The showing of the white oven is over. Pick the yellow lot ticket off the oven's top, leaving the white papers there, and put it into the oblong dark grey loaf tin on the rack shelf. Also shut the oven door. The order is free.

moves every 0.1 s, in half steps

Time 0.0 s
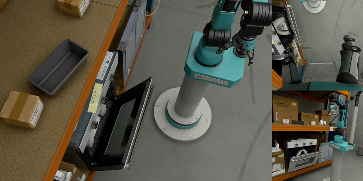C562 R606719408500600500596500473106t500436622i519562623m500562623r481562623

hold
R498506500500504500500t500503500i500496500m500496500r500496500
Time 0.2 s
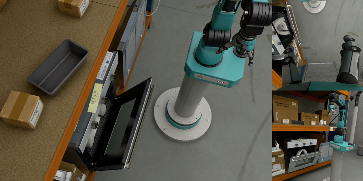C562 R606719408500600500596500473106t500436622i519562623m500562623r481562623

R494516499500508500500t500507500i500493500m500493500r500493500
R487532496500518500500t500510500i500490500m500490500r500490500
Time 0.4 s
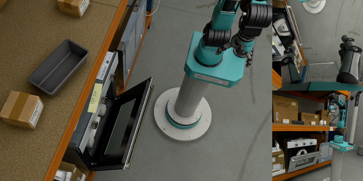C562 R605722408500600500595500468101t500441622i519557624m500557624r481557624

R481552495500530500500t500511499i500490499m500490499r500490499
R473572494498542500500t500509499i500490499m500490499r500490499
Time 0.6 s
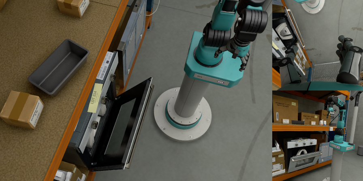C562 R602729408500600500590500456088t500447622i519550623m500550623r481550623

R464588491498552500500t500508500i500490500m500490500r500490500
R462598490498556500500t500506500i500489500m500489500r500489500
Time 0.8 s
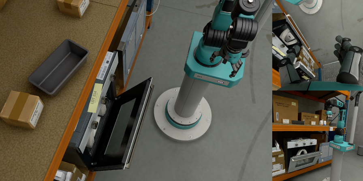C562 R599736407500600499582500443080t500451622i519546623m500546623r481546623

R460604490498558500500t500506500i500489500m500489500r500489500
R460604490498558500500t500507500i500488500m500488500r500488500
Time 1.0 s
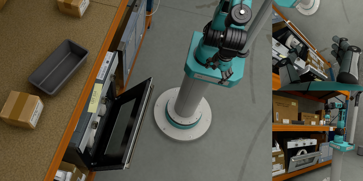C562 R593751405499600499563499422068t500454622i519537623m500537623r481537623

R462602488498558500500t500508499i500488500m500488500r500488500
R460602488498558502500t500509499i500488500m500488500r500488500
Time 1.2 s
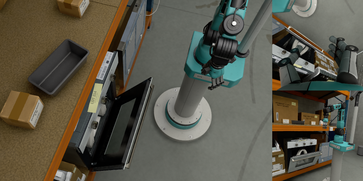C562 R589762404499600499543499410057t500458622i519531623m500531623r481531623

R460604490499556504500t500510500i500495500m500495500r500495500
R460604490499556504500t500510500i500495500m500495500r500495500
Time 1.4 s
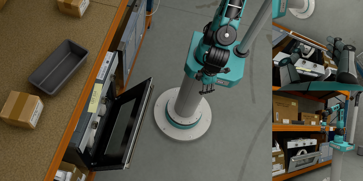C562 R584774403497600499523500403049t500463622i519527623m500527623r481527623

R460606488499556504500t500510500
R458608488499556506500t500510500
